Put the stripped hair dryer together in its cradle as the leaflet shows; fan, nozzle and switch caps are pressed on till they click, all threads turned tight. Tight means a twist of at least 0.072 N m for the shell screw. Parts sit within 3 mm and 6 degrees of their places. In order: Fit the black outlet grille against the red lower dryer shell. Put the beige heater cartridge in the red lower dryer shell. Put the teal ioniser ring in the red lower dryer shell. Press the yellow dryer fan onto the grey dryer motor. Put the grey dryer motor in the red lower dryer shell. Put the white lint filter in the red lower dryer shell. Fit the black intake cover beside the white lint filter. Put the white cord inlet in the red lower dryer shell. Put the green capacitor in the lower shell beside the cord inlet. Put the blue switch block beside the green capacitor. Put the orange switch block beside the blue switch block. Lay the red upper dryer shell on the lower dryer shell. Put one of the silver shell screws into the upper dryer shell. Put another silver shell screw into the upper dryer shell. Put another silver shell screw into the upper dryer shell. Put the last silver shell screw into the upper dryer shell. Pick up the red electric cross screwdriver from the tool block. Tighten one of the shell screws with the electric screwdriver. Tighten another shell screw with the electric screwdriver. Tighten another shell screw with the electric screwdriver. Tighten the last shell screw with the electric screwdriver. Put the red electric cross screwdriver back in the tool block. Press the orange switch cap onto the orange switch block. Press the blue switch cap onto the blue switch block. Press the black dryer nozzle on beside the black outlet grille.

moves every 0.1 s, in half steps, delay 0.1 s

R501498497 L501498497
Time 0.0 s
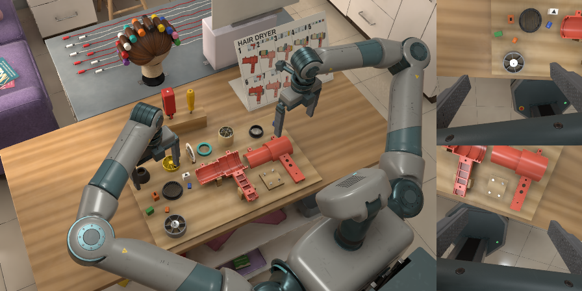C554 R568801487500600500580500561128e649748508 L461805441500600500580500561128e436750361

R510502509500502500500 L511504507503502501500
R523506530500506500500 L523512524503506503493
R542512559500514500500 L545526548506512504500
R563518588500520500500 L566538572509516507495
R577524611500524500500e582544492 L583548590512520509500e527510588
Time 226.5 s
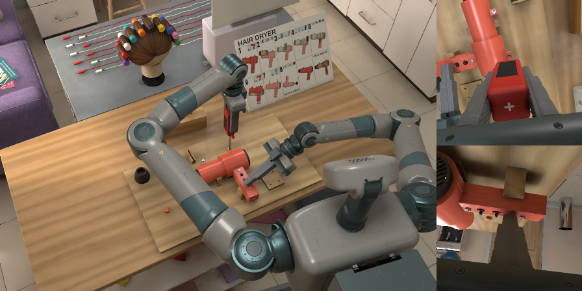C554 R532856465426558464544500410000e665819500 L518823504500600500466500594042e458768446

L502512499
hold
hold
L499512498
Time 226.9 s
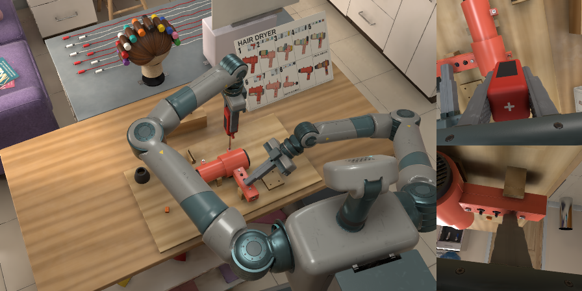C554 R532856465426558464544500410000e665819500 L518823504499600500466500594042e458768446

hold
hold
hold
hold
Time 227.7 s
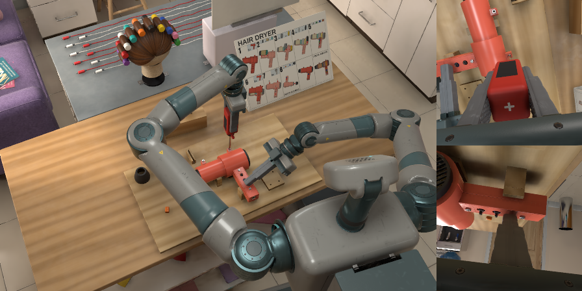C554 R532856465426558464544500410000e665819500 L518823504500600500466500594042e458768446

hold
L502512499
L501512497
hold
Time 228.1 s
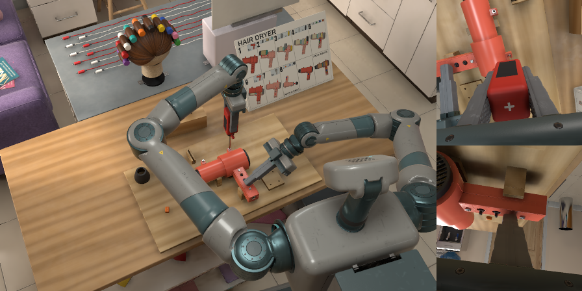C554 R532856465426558464544500410000e665819500 L518824504500600500466500594042e458769446

L499512498
hold
hold
L499512498
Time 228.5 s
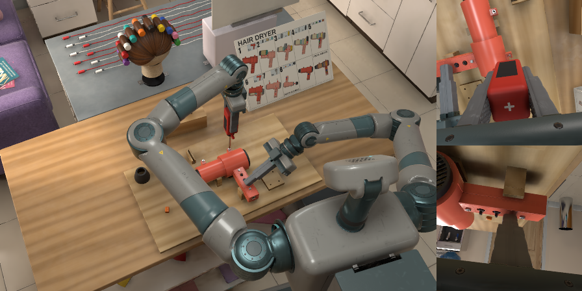C554 R532856465426558464544500410000e665819500 L518824504500600500466500594042e458769446

hold
L499512498
hold
hold
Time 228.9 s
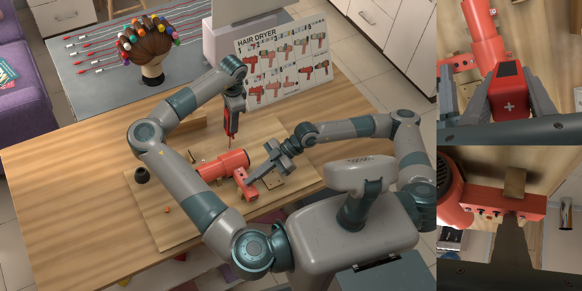C554 R532856465427558464544500410000e665819500 L518824504500600500466500594042e458769446

hold
hold
L502514499
hold
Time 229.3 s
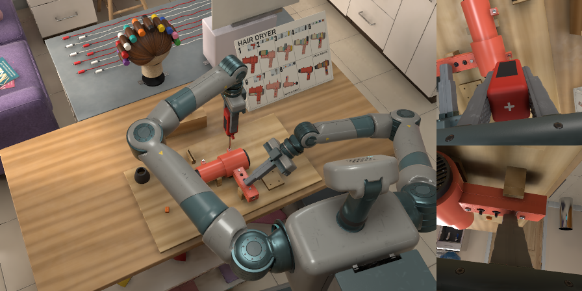C554 R532856465427558464544500410000e665819500 L518824504500600500465500594042e457769446

hold
L502512499
hold
hold
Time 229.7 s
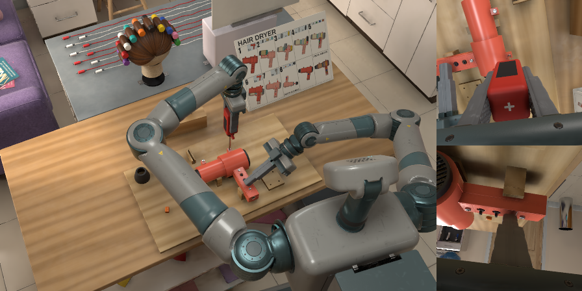C554 R532856465427558464544500410000e665819500 L518824504500600500465500594042e458769446

hold
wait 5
L499514498
hold
hold
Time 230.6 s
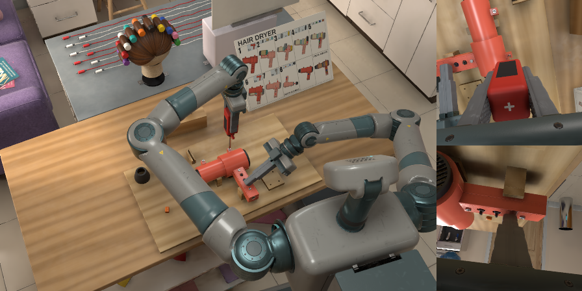C554 R532856465427558464544500410000e665819500 L518824504499600500466500594042e458769446

L499512498
L499510498499500498500
L499508498499498498500
L499508498500496500500
L501506497500496500500
L501504497500494500500
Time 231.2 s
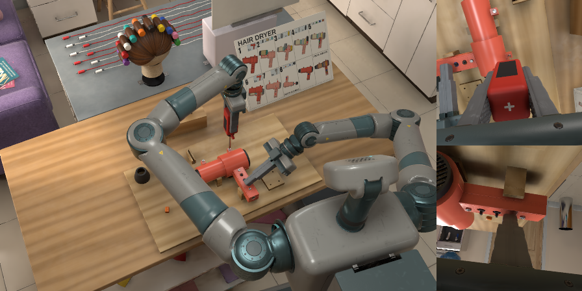C554 R532856465427558464544500410000e665819500 L518824504500600500465500594042e458769446

hold
L499500498500494500500
L499494498
L501484497
